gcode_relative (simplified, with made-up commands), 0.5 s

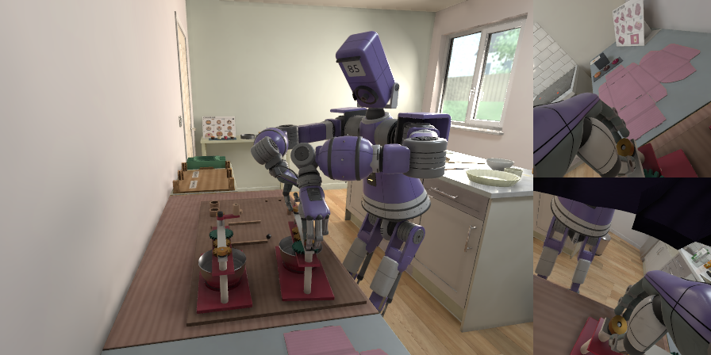R 446 89 181, -1 1 -100, -90 44 1, 27, tips 15 25 124, 24 68 125, 7 68 125, -10 40 65. L 534 301 180, 0 0 -100, -25 -97 0, 27, tips 15 -26 124, 23 -68 125, 7 -68 125, -10 -40 66. Base. Camera 913 870 542, -40 -88 -28, -91 41 0

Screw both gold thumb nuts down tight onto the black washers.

T1 G91 G1 X0.1 Y0.0 Z-0.8 A-0.2 B-0.4 C-12.1 S15.9
T1 M100 (thumb) 0.5 5.5 -0.6
T1 M100 (index) -0.7 -2.8 -0.5
T1 M100 (middle) 0.0 -2.5 0.1
T2 G91 G1 X0.1 Y0.7 Z0.3 A-0.2 B-0.3 C-11.8 S16.4
T2 M100 (thumb) 0.1 -4.8 -0.8
T2 M100 (index) 0.0 2.5 1.1
T2 M100 (middle) -0.2 3.5 -0.5
